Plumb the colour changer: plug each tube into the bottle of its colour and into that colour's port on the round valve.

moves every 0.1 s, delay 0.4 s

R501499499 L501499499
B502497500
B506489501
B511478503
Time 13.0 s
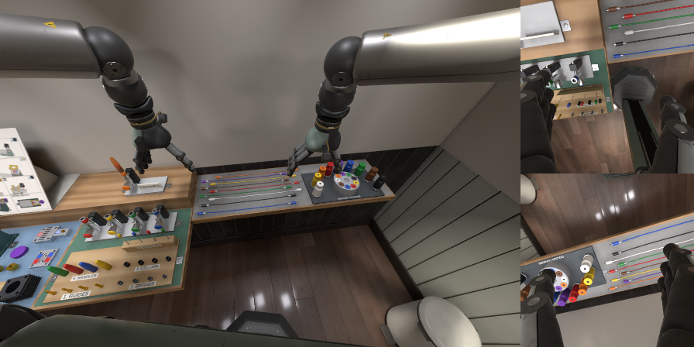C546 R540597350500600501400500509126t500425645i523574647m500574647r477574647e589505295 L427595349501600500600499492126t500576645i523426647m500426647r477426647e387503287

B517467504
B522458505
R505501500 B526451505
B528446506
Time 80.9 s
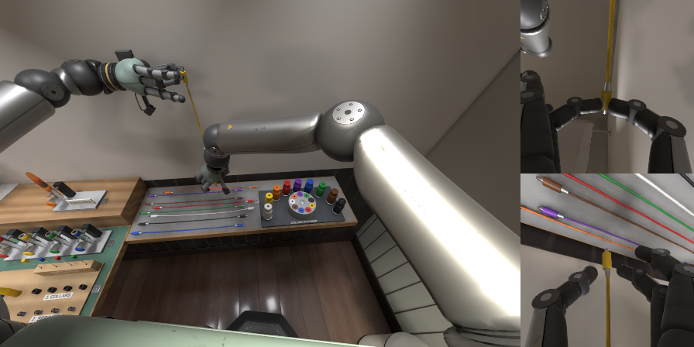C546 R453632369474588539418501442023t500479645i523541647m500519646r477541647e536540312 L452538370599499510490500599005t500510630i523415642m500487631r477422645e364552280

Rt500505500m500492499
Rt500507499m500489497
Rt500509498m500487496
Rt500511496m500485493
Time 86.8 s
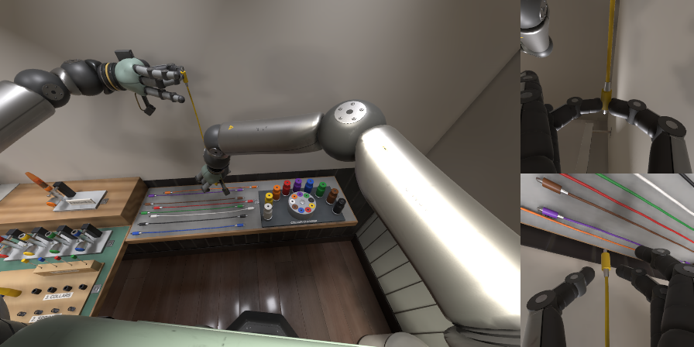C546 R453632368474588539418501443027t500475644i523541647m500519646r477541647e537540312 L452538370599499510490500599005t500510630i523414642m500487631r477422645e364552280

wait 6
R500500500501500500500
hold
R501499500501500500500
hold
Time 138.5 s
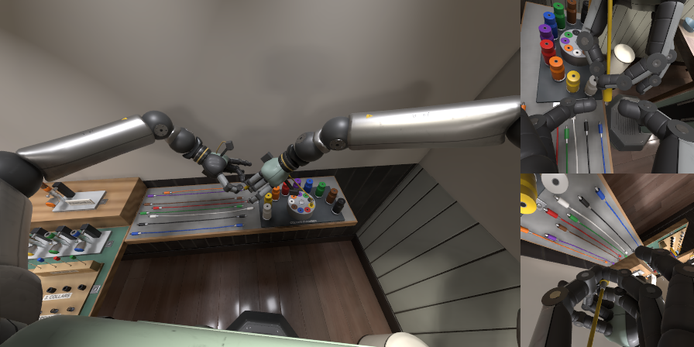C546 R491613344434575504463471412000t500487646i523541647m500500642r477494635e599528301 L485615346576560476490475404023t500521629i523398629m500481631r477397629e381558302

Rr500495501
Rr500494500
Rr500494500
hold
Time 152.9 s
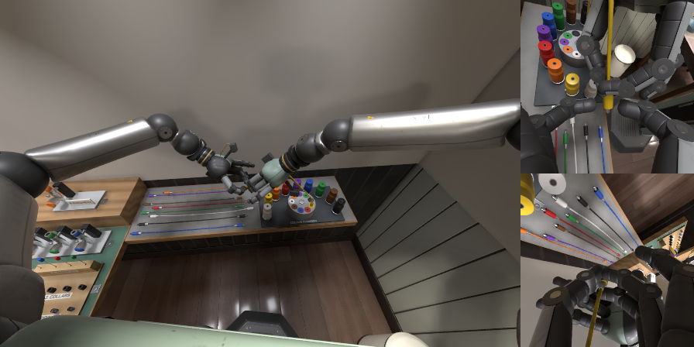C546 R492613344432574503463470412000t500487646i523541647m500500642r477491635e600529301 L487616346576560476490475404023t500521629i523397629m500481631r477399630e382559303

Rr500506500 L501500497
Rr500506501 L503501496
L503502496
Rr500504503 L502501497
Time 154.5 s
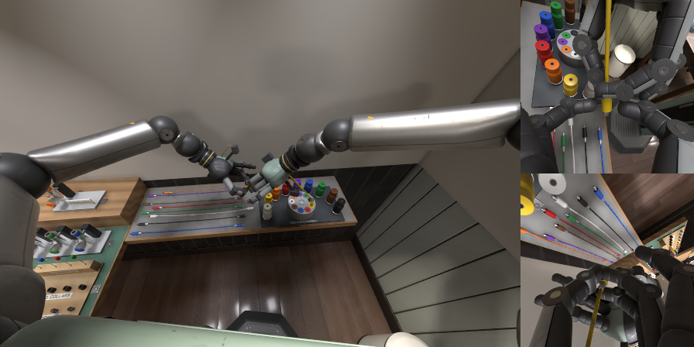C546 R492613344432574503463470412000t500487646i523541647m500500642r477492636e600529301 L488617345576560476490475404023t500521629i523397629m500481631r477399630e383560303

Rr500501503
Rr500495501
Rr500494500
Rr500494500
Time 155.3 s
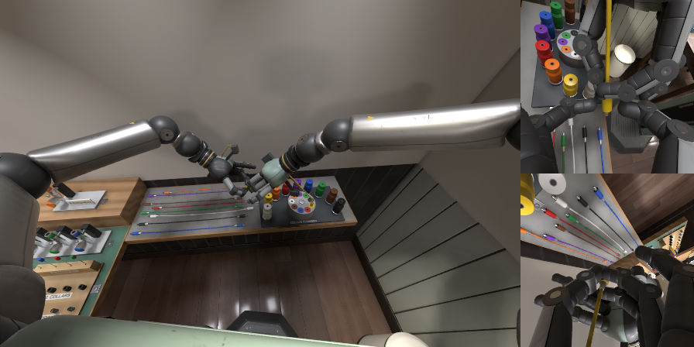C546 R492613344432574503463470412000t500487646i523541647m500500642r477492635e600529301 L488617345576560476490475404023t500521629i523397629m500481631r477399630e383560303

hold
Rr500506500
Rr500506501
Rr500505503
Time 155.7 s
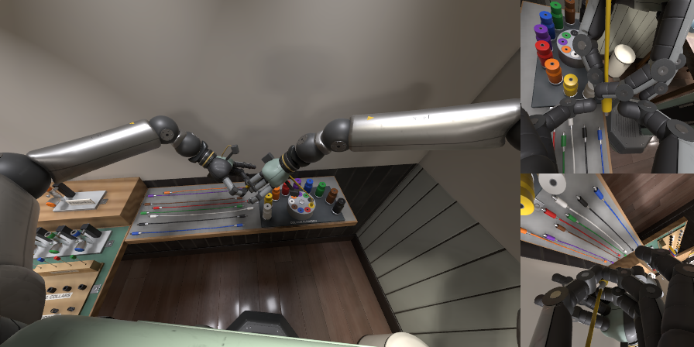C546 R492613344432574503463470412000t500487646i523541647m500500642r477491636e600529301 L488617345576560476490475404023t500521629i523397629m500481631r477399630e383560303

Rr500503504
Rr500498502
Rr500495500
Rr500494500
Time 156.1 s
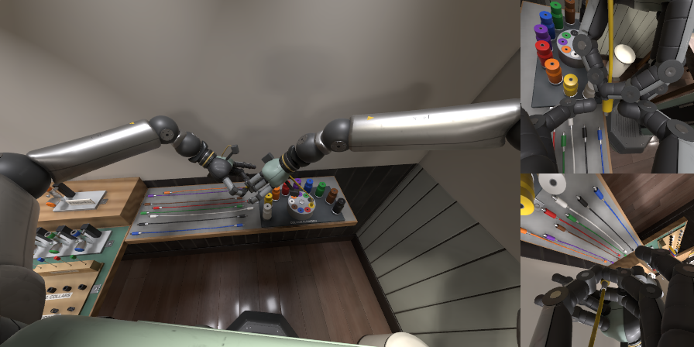C546 R492613344432574503463470412000t500487646i523541647m500500642r477497635e600529301 L488617345576560476490475404023t500521629i523397629m500481631r477399630e383560303

hold
Rr500499501
Rr500503501
Rr500507501
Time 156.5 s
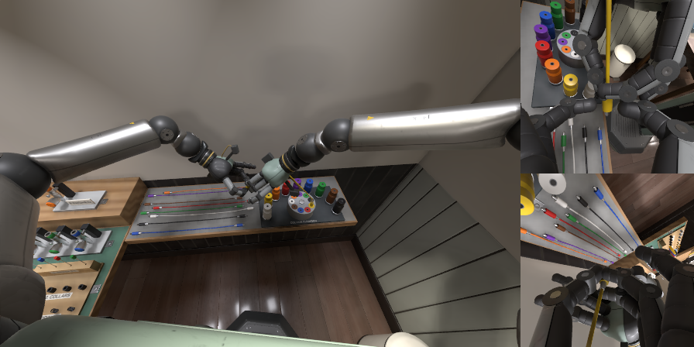C546 R492613344432574503463470412000t500487646i523541647m500500642r477493635e600529301 L488617345576560476490475404023t500521629i523397629m500481631r477399630e383560303

Rr500506500
Rr500506500
Rr500506501
Rr500505503
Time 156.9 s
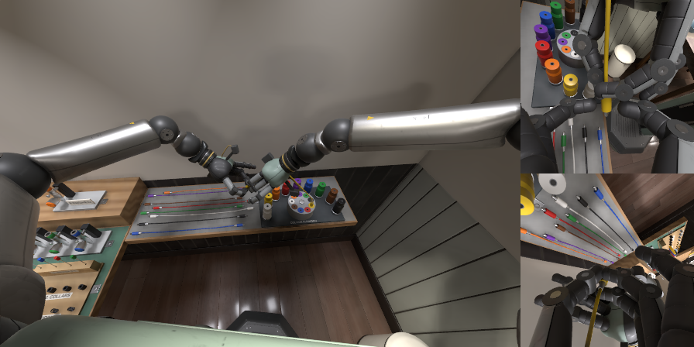C546 R492613344432574503463470412000t500487646i523541647m500500642r477491636e600529301 L488617345576560476490475404023t500521629i523397629m500481631r477399630e383560303

Rr500502503
Rr500497501
Rr500494500
Rr500494500
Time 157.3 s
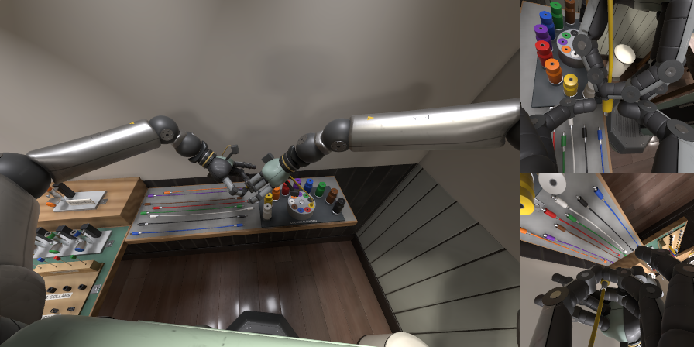C546 R492613344432574503463470412000t500487646i523541647m500500642r477496635e600529301 L488617345576560476490475404023t500521629i523397629m500481631r477399630e383560303

hold
Rr500499501
Rr500504502
Rr500507502
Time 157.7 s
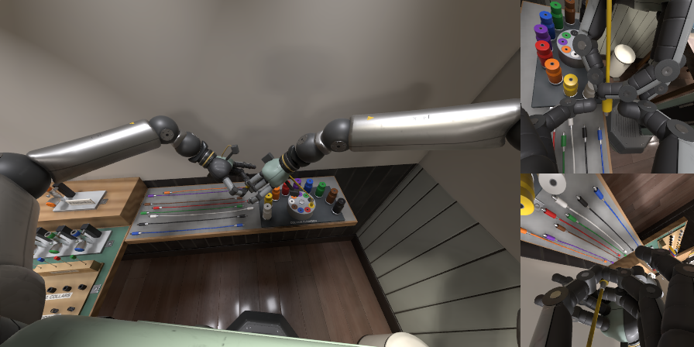C546 R492613344432574503463470412000t500487646i523541647m500500642r477494635e600529301 L488617345576560476490475404023t500521629i523397629m500481631r477399630e383560303

Rr500506500
Rr500506500
Rr500506500
Rr500505502
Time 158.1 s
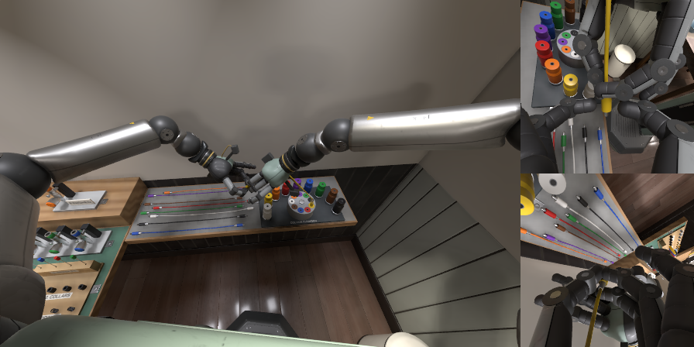C546 R492613344432574503463470412000t500487646i523541647m500500642r477491636e600529301 L488617345576560476490475404023t500521629i523397629m500481631r477399630e383560303

Rr500503504
Rr500497501
Rr500494500
Rr500494500
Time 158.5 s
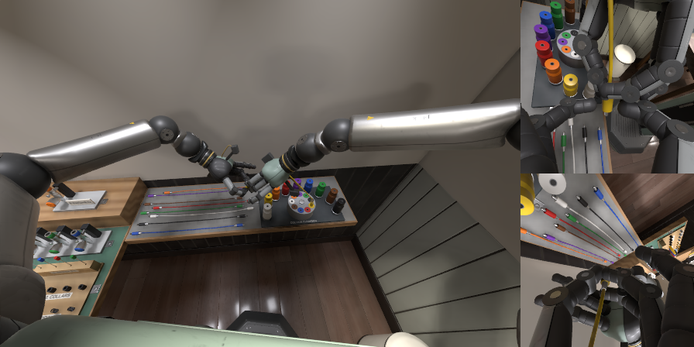C546 R492613344432574503463470412000t500487646i523541647m500500642r477497634e600529301 L488617345576560476490475404023t500521629i523397629m500481631r477399630e383560303

Rr500495500
Rr500499501
Rr500503502
Rr500507502
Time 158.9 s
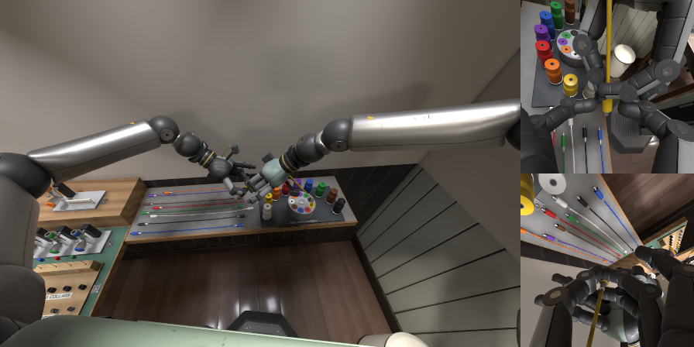C546 R492613344432574503463470412000t500487646i523541647m500500642r477493635e600529301 L488617345576560476490475404023t500521629i523397629m500481631r477399630e383560303

Rr500506500
Rr500506500
Rr500506500 Lm500501500
Rr500505502 Lt500497500m500504500
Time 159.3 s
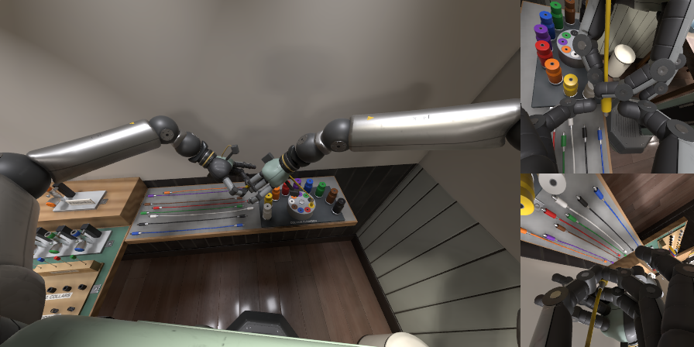C546 R492613344432574503463470412000t500487646i523541647m500500642r477491636e600529301 L488617345576560476490475404023t500521629i523397629m500481631r477399630e383560303

Rr500504503 Lt500496500m500505500
Rr500499502 Lt500496500m500505500
Rr500494500 Lt500496500m500505500
Lt500497500m500505500
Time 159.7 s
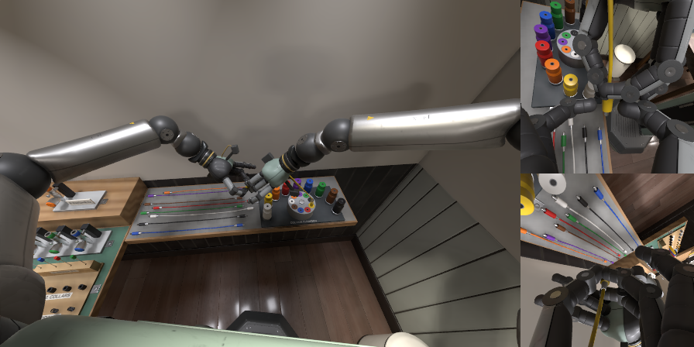C546 R492613344432574503463470412000t500487646i523541647m500500642r477496634e600529301 L488617345576560476490475404022t500521629i523397629m500481631r477399630e383560303

Rr500494500 Lt500497500m500505500
Rr500498501 Lt500496500m500502500
Rr500501502 Lt500496500m500499500
Rr500505502 Lt500497497i500502501m500508495r500499499
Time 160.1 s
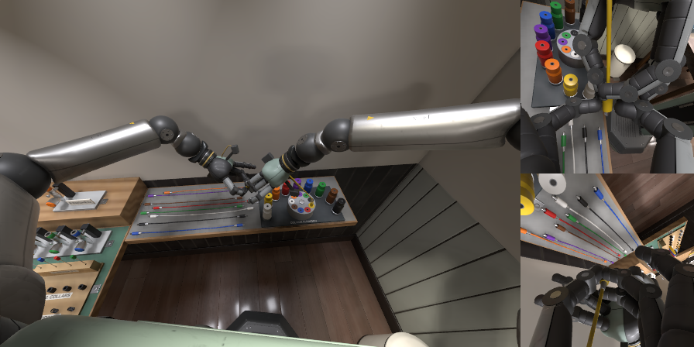C546 R492613344432574503463470412000t500487646i523541647m500500642r477493635e600529301 L488617345576560476490475404012t500517629i523397629m500487631r477399630e383560303

Rr500506501 Lt500491493i500506505m500519488r500502502
Rr500506500 Lt500485489i500506505m500527480r500505504
Rr500506500 Lt500485489i500506505m500526480r500507506
Rr500506501 Lt500484489i500506505m500527479r500507506
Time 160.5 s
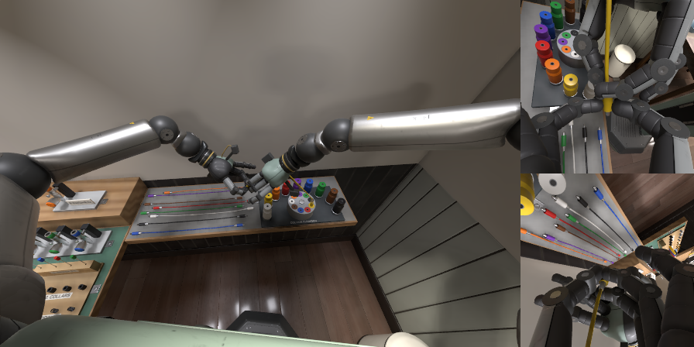C546 R492613344433574503463470412000t500487646i523541647m500500642r477491636e600529301 L488617345576560476490475404008t500514630i523397629m500488631r477399630e383560303

Rr500505502 Li500507505r500506505
Rr500504504 Li500507504r500505504
Rr500499502 Li500507504
Rr500495500 Li500507504r500502501
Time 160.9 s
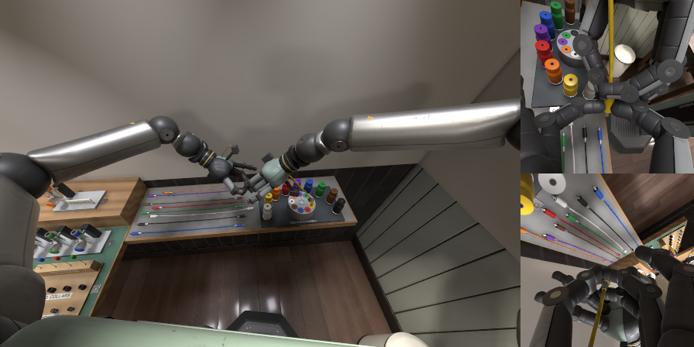C546 R492613344432574503463470412000t500487646i523541647m500500642r477495634e600529301 L488617345576560476490475404004t500513628i523404634m500491630r477404635e383560303

Rr500494500 Li500507504r500501501
Rr500494500 Li500507504
Rr500497501 Li500507503
Rr500500501
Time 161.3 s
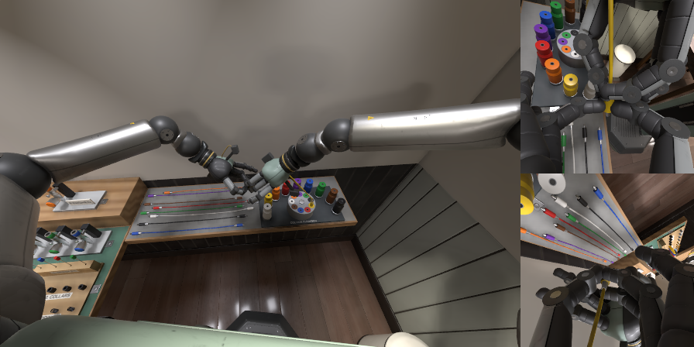C546 R492613344432573503463470412000t500487646i523541647m500500642r477496635e600529301 L488617345576560476490475404004t500513628i523412640m500491630r477411640e383560303

Rr500505501
Rr500506500
hold
Rr500506500
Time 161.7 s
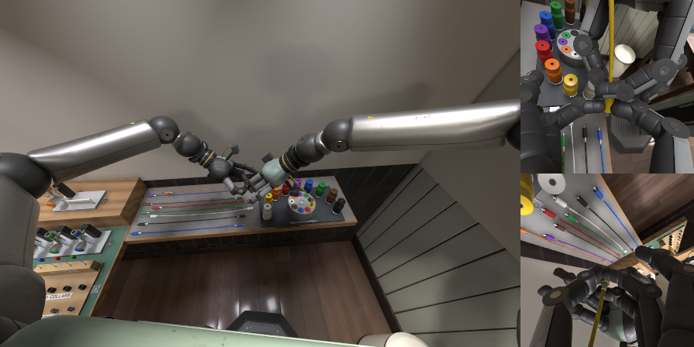C546 R492613343432574503463470412000t500487646i523541647m500500642r477490636e600529301 L488617345576560476490475404004t500513628i523421644m500491630r477411640e383560303

Rr500506502
Rr500506503
R501497499r500504504
R504493500r500501503
R506489500r500498501
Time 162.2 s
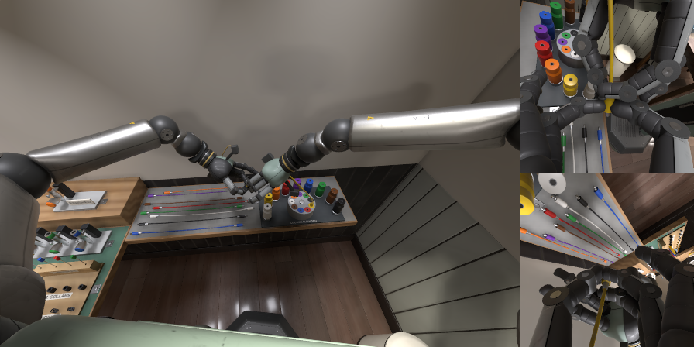C546 R492613344432574503463470412000t500487646i523541647m500500642r477494634e600529301 L489617345576560476490475404004t500513628i523423645m500491630r477411640e383560303

R508487501r500496501
R508487502r500494499
R506489502r500494498
Rr500494496
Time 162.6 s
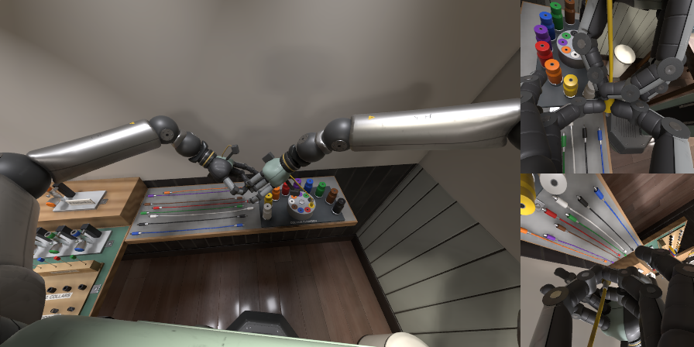C546 R492613344432574503463470412000t500487646i523541647m500500642r477496636e600529301 L489617345576560476490475404004t500513628i523423645m500491630r477411640e383560303

Rr500498496
Rr500502498
Rr500506500
Rt500501499m500501501r500506502
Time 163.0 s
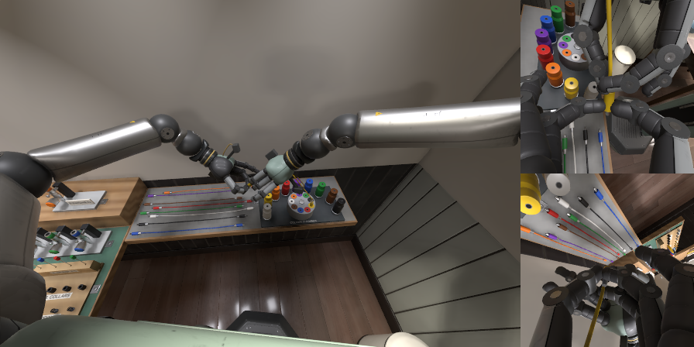C546 R494610344432573502463469412000t500487646i523541647m500500642r477493638e602528299 L490616345577560477490476404004t500513628i523423645m500491631r477411640e383560304

R502492501t500491498m500508502r500511506
Rm500508502r500511506
Rt500490499m500508502r500511506
Rm500509502r500511506
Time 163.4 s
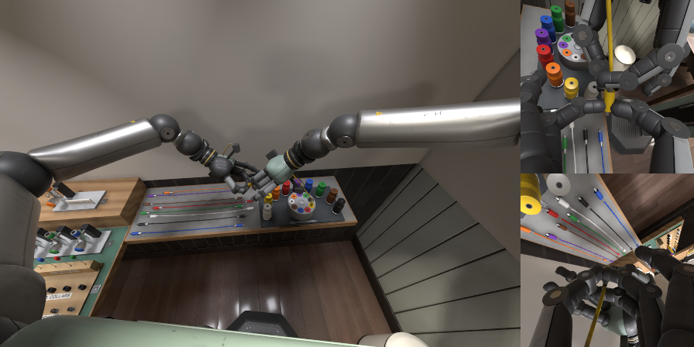C546 R495610344432573502463469412000t500487646i523541647m500500642r477492634e602528299 L490616345576560476490475404004t500513628i523423645m500491631r477411640e383560304

Rm500509501r500512505
Rm500509501r500512505
Rm500509501r500512504
Rm500507501r500512504
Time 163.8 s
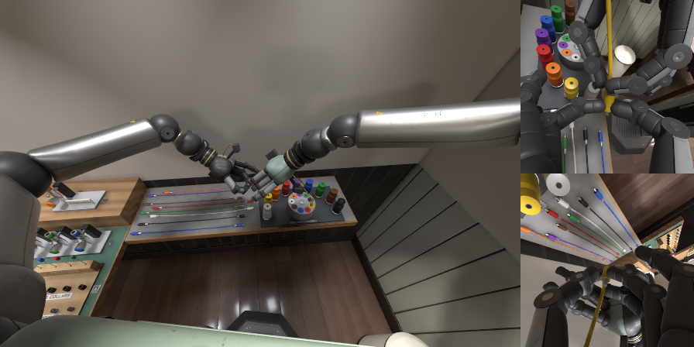C546 R494610344432573502463469412008t500481645i523541647m500507644r477500638e602528299 L490616345576560477490476404004t500513628i523423645m500491631r477411640e383560304

Rr500512503
Rr500511502
Rr500510501
Rr500510501
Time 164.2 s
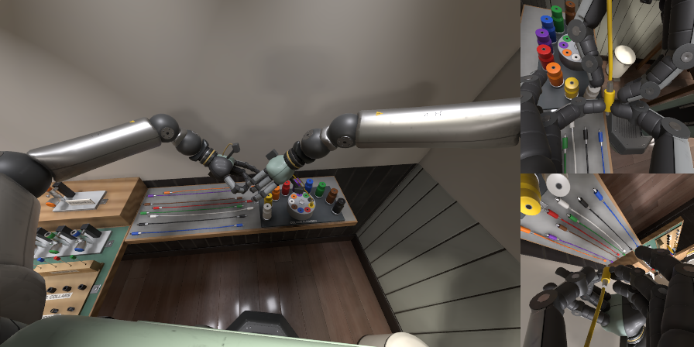C546 R495610344432574502463469412024t500476645i523541647m500518646r477515644e602528299 L489616345577560477490476404004t500513628i523423645m500491631r477411640e383560304

Rm500501500r500510501
Rr500510501
Rr500510501
Rr500511500
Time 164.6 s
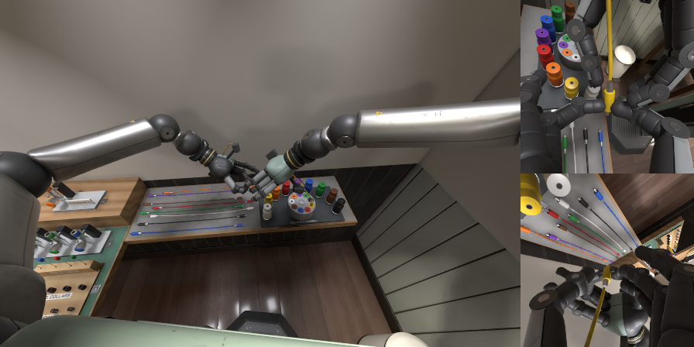C546 R495610344432574502463469412029t500476645i523541647m500522646r477524646e602528299 L489616345577560477490476404004t500513628i523423645m500491631r477411640e383560303

hold
Rr500511501
Rr500511501 Lt500484490m500527477
Rr500511501
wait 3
